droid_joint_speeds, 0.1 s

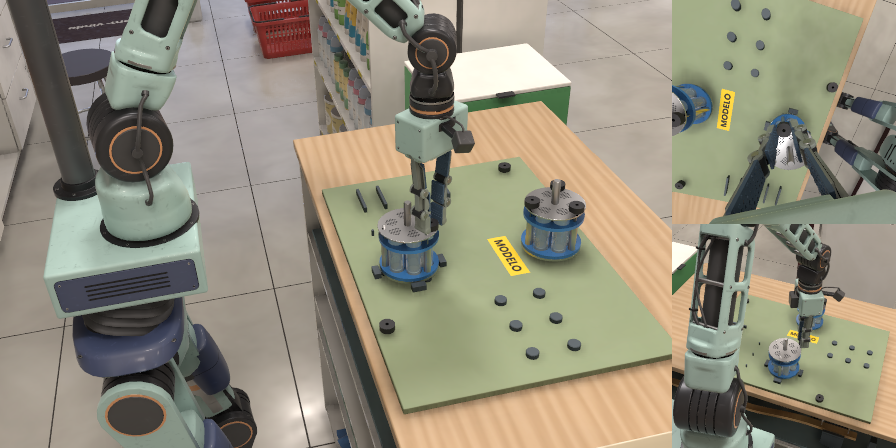R joints -11 23 -22 114 12 45 42, 457 -62 148, -1 0 -100, -87 -50 1, 23. Torso joints 438. Base. Camera 148 -1032 832, 13 82 -56, 98 -20 -7

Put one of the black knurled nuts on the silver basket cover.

[0.01, 0.00, 0.03, 0.02, 0.05, -0.02, -0.02, 0.90, 0.000, 0.000, 0.000, 0.00]
